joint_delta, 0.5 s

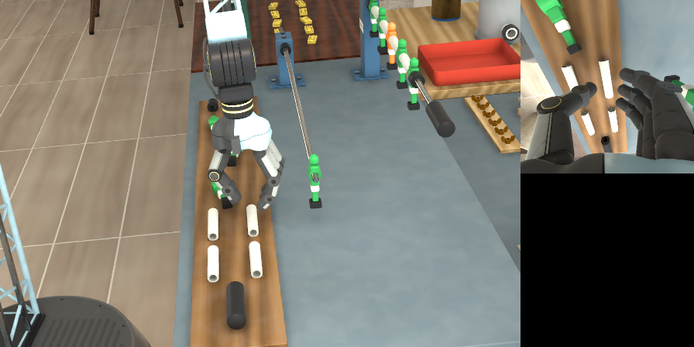R joints -26 100 -59 98 108 61 -76, 648 -199 71, 3 0 -100, 100 -6 3, 36, tips 0 -31 176, 30 29 177, 0 29 178, -30 28 178. Torso joints 873. Camera 853 -1587 873, -11 87 -48, 99 9 -8

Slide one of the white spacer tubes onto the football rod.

R511523484468482519418501t500500500i500500500m500500499r500500500 T501
